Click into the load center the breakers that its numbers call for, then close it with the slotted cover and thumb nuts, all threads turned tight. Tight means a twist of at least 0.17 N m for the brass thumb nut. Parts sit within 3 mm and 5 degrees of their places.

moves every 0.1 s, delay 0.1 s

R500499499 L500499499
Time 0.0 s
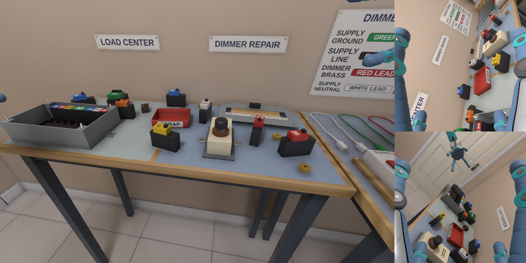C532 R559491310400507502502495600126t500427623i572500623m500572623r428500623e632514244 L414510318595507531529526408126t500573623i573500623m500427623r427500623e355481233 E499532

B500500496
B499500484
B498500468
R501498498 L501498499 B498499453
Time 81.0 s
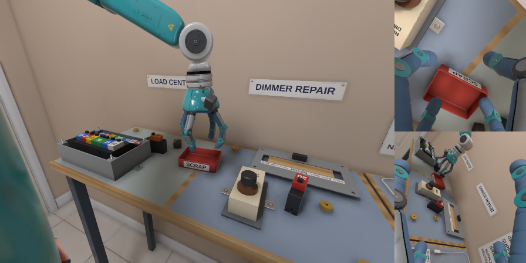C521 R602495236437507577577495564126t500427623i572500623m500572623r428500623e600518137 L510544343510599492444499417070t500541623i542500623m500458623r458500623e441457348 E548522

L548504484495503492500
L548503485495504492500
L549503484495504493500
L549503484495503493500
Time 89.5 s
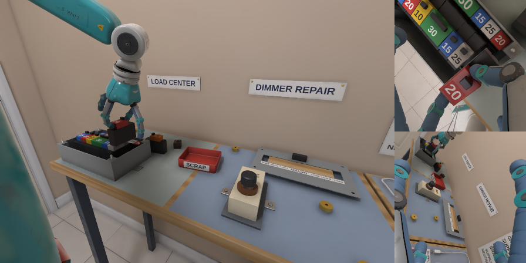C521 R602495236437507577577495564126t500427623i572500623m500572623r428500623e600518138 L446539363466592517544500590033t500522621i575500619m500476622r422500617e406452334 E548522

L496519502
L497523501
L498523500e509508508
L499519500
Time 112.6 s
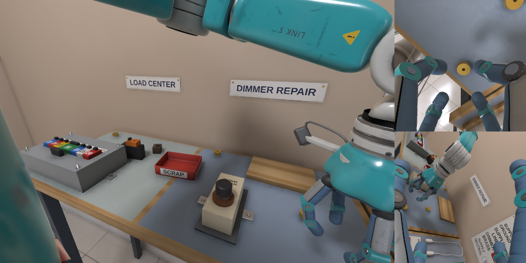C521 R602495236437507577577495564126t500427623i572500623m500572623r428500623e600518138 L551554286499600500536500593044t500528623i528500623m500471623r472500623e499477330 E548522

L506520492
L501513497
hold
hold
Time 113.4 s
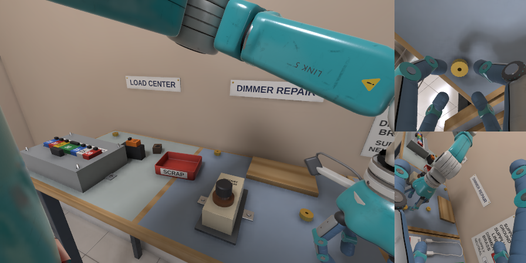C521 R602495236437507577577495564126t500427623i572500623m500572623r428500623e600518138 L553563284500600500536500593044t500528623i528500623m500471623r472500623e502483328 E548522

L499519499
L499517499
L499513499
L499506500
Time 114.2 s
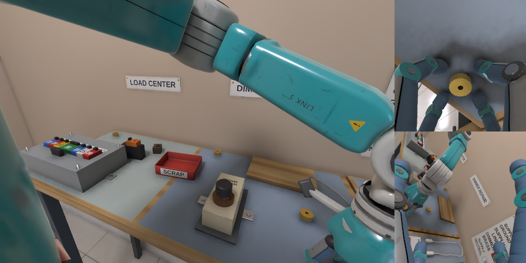C521 R602495236437507577577495564126t500427623i572500623m500572623r428500623e600518138 L553572284500600500537500593041t500527623i527500623m500473623r473500623e502489326 E548522

Lt500489500i488500500m500512500r512500500
Lt500496498i494500498m500505498r505500498
Lt500490495i485500493m500514493r514500493
Lt500484491i477500487m500522487r522500487
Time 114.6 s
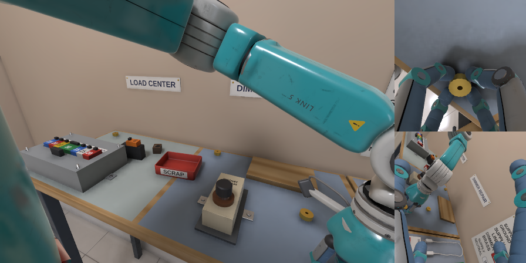C521 R602495236437507577577495564126t500427623i572500623m500572623r428500623e600518137 L552572284500600500537500593019t500516622i516500622m500483622r483500622e502489326 E548522

Lt500481490i474500484m500526485r526500484
hold
L500494499
L500485500r525500485
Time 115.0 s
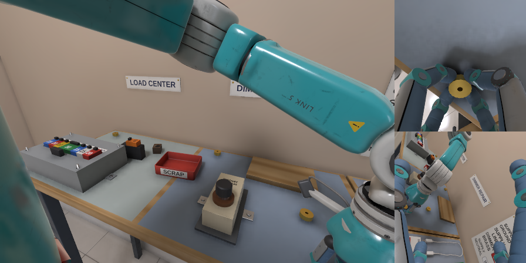C521 R602495236437507577577495564126t500427623i572500623m500572623r428500623e600518138 L553571283500600500537500593017t500515622i515500622m500484622r484500621e502488326 E548522

L498473502500498500500m500525485
L495462505500496500500
L489457511500493500500e488470515
L482458521500487500500
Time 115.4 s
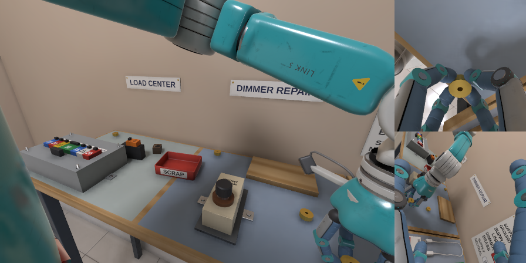C521 R602495236437507577577495564126t500427623i572500623m500572623r428500623e600518138 L550557286500600500531500595017t500515622i515500622m500484622r484500622e499479331 E548522

L474466530500481500500
L468478537500476500500
L465489540500474500500
L464496541500473501500
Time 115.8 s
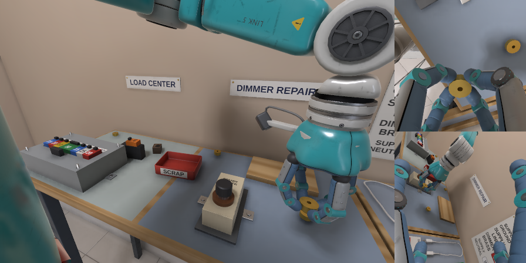C521 R602495236437507577577495564126t500427623i572500623m500572623r428500623e600518138 L538547302500600500497500600017t500515622i515500622m500484622r484500622e482471342 E548522

L465499541500473501500
L464499541500473500500e452493514
L461499539500473500500e449491511
L458499535500473500500e449492507
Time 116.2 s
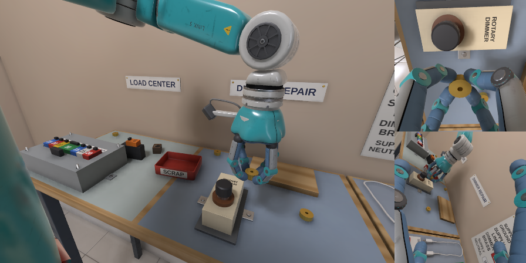C521 R602495236437507577577495564126t500427623i572500623m500572623r428500623e600518137 L522547319500600500457500590017t500515622i515500622m500484622r484500622e460468349 E548522

L454499529500474501500e449493503
L452498524501475501500e447491500
L449499519501476500500e447491495
L447499514500478500500e447489490
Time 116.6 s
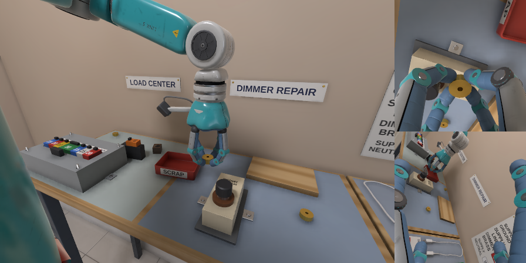C521 R602496236437507577577495564126t500427623i572500623m500572623r428500623e600518138 L501547331500600500426500567017t500515622i515500622m500484622r484500622e437464348 E548522

L446499508500480500500
L446498506500480500500
L445498504500480501500
L446499504500481501500
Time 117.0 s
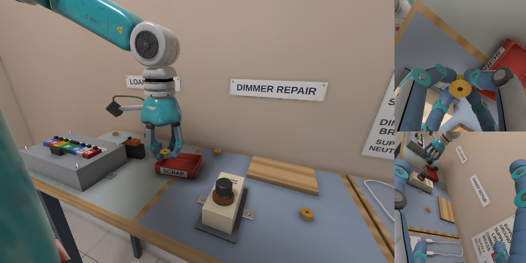C521 R602495236437507577577495564126t500427623i572500623m500572623r428500623e600518138 L477546334500600500409500542017t500515622i515500622m500484622r484500622e414458340 E548522

L446499504500481500500
L445499504500480500500
L445499504500480501500
L445499504500480501500
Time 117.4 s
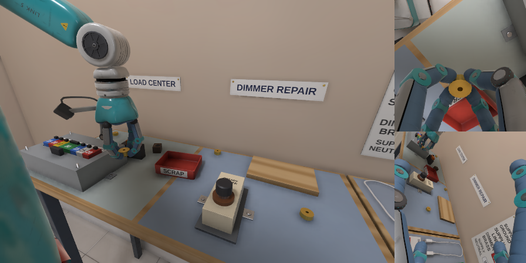C521 R602495236437507577577495564126t500427623i572500623m500572623r428500623e600518138 L453546336500600500401500513017t500515622i515500622m500484622r484500622e395451325 E548522

L448498504500482500500
L452498504500483500500
L460499503500486500500
L472499502500490500500
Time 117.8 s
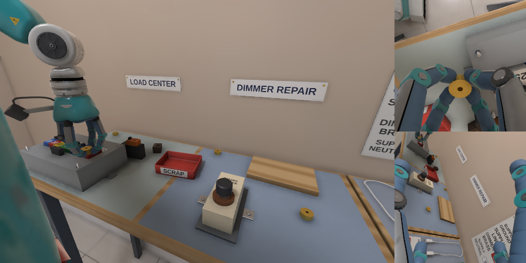C521 R602495236437507577577495564126t500427623i572500623m500572623r428500623e600518138 L433546338500600500401500487017t500515622i515500622m500484622r484500622e387444310 E548522

L484499501500494501500
L494499500
hold
hold
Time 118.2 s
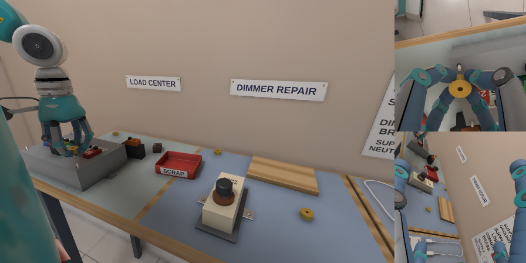C521 R602495236437507577577495564126t500427623i572500623m500572623r428500623e600518138 L428546338499600500402499482017t500515622i515500622m500484622r484500622e386443308 E548522

hold
hold
L501499500
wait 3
L500506499500495499500t500484491i478500488m499523487r523500487
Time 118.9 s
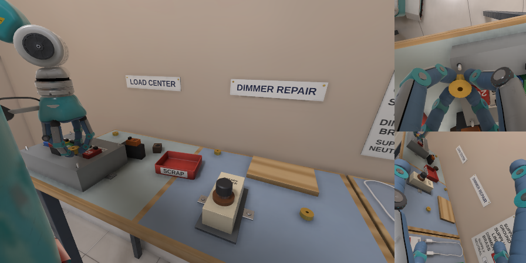C521 R602495236437507577577495564126t500427623i572500623m500572623r428500623e600518138 L429546338499600500402499482017t500515622i515500622m500484622r484500622e386443308 E548522

L500513499501491499500t500485492i480500489m499521488r521500488e501507509
L499515499500493500500t500486492i481500489m499520488r520500489e495514506
L499512500500496500500t500487493i481500490m499519490r519500490e493519502
L499510500i482500490m499519490r518500490e492520498
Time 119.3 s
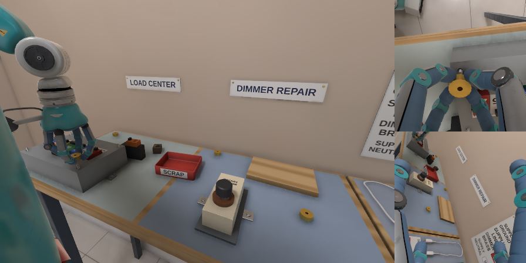C521 R602495236437507577577495564126t500427623i572500623m500572623r428500623e600518137 L429553338500600500404500473018t500515622i515500622m500484622r484500622e384449310 E548522

L500508499500504500500m499518490e493517498
L500505499500524500500i483500490m499518490e500506503
L500501500500544500500t500488494i483500491m499518491r517500491e504497505
L500500500500554500500m499517491
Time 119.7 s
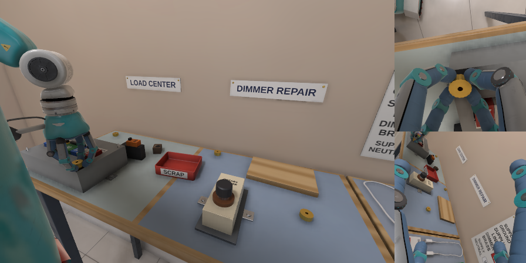C521 R602495236437507577577495564126t500427623i572500623m500572623r428500623e600518138 L429556338500600500400500496018t500515622i515500622m500484622r484500622e384452311 E548522

L500500500499556500500m499517491
L500500500499557500500i484500491m499517491
L501500500500557500500
L501500499500557499500
